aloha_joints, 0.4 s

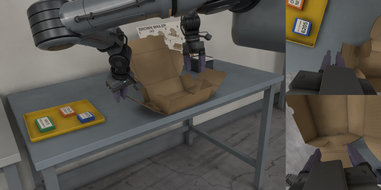R joints 97 21 -116 83 -72 16 58, 509 -145 904, -14 0 -99, 99 5 -14, 81. L joints 71 62 -93 115 -48 -30 134, 499 259 875, 46 -14 -88, 3 -98 17, 18. Torso joints 423. Base. Camera -378 683 1264, 79 -48 -37, -54 -84 -6
[1.240, 1.088, -1.625, 2.001, -0.837, -0.524, 2.336, 0.20, 1.687, 0.373, -2.018, 1.451, -1.251, 0.275, 1.018, 0.86, 0.423, 0.000, 0.000, 0.000]

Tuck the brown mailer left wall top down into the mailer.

[1.240, 1.088, -1.625, 2.000, -0.836, -0.523, 2.335, 0.20, 1.676, 0.363, -2.023, 1.430, -1.245, 0.274, 1.008, 1.00, 0.423, 0.000, 0.000, 0.000]
